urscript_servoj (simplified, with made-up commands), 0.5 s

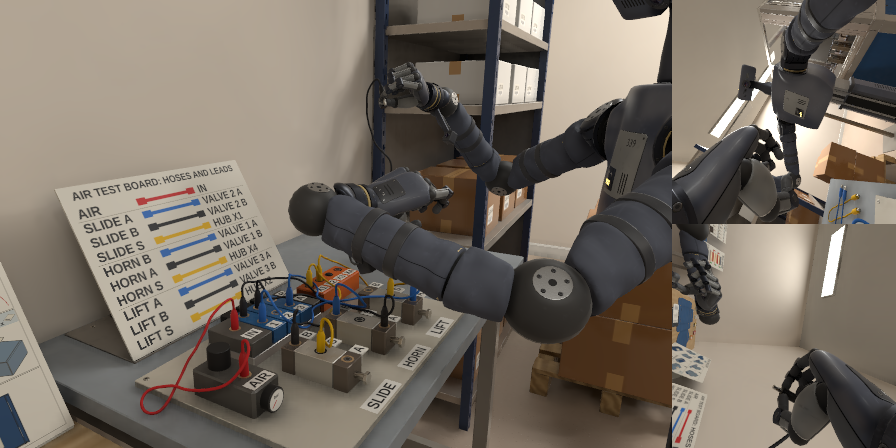R joints 47 45 -22 117 96 -31 -73, 563 -118 1247, 87 46 -15, -31 77 56, 0, tips 17 35 106, 19 55 107, 6 45 62, -10 43 56, -22 42 50. L joints 55 31 -39 71 147 -115 -108, 450 139 1054, -34 -78 -52, 76 10 -64, 13, tips 18 -28 106, 18 -67 108, 6 -44 75, -10 -40 66, -21 -39 59. Torso joints 677. Base. Camera 448 938 1251, 18 -95 -25, -98 -19 0
right: servoj([0.8225, 0.7913, -0.3762, 2.0337, 1.6751, -0.5406, -1.2776])
right: rq_move(254)
right: set_thumb([0.017, 0.035, 0.106])
right: set_index([0.019, 0.055, 0.107])
right: set_middle([0.006, 0.045, 0.062])
right: set_ring([-0.010, 0.043, 0.056])
right: set_little([-0.022, 0.042, 0.050])
left: servoj([0.9657, 0.5493, -0.6860, 1.2468, 2.5599, -2.0097, -1.8808])
left: rq_move(221)
left: set_thumb([0.018, -0.028, 0.106])
left: set_index([0.018, -0.067, 0.108])
left: set_middle([0.006, -0.044, 0.075])
left: set_ring([-0.010, -0.040, 0.066])
left: set_little([-0.021, -0.039, 0.059])
set_torso([0.677])
set_base([0.000, 0.000, 0.0000])

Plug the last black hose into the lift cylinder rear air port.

right: servoj([0.6537, 0.5680, -0.2634, 1.9047, 2.1274, -0.8699, -1.7769])
right: rq_move(255)
right: set_thumb([0.018, 0.053, 0.096])
right: set_index([0.024, 0.036, 0.091])
right: set_middle([0.006, 0.044, 0.063])
right: set_ring([-0.010, 0.043, 0.055])
right: set_little([-0.021, 0.041, 0.051])
left: servoj([0.9793, 0.4667, -0.6996, 1.2386, 2.5137, -1.9514, -1.8693])
left: set_thumb([0.018, -0.027, 0.106])
left: set_index([0.018, -0.067, 0.107])
left: set_little([-0.021, -0.040, 0.059])
set_base([0.000, 0.000, -0.0001])
